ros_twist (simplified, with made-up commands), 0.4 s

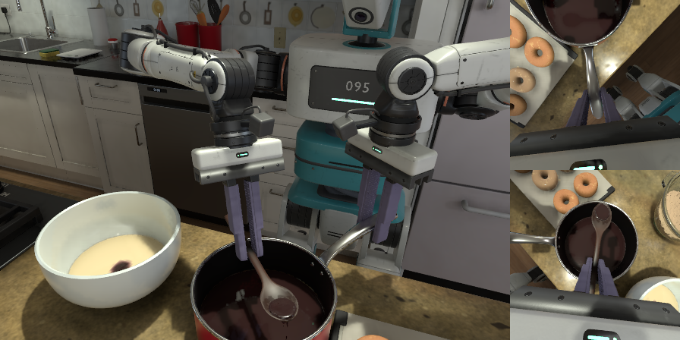R 520 -100 107, 27 23 -94, 66 -75 1, 15. L 403 76 111, 0 0 -100, -64 -77 0, 26. Camera 930 56 496, -82 -30 -49, -34 94 1

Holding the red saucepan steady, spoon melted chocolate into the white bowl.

right_twist: {linear: {x: -0.019, y: -0.018, z: 0.034}, angular: {x: 0.00, y: 0.00, z: 0.00}}
right_gripper: {position: 0.000}
left_twist: {linear: {x: 0.000, y: 0.000, z: 0.000}, angular: {x: 0.00, y: 0.00, z: 0.00}}
left_gripper: {position: 0.000}
